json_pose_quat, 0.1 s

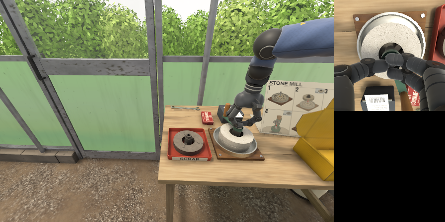R 690 -276 924, 0 0 -100, 3 100 0, 0, tips 0 -13 158, 15 3 157, -15 6 158. Base. Head 7 32. Camera 145 5 1331, 84 10 -54, 12 -99 -1
{"arm": {"position": [0.690, -0.276, 0.924], "rotation": [0.000, -0.015, -1.000, 0.001], "gripper": 0.000, "thumb": [0.000, -0.013, 0.158], "index": [0.015, 0.003, 0.157], "middle": [-0.015, 0.006, 0.158]}, "base": [0.000, 0.000, 0.000], "head": [0.120, 0.566]}

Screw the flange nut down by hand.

{"arm": {"position": [0.687, -0.275, 0.923], "rotation": [0.001, -0.231, -0.973, 0.000], "thumb": [0.000, -0.007, 0.155], "index": [0.015, 0.002, 0.158], "middle": [-0.015, 0.004, 0.157]}}
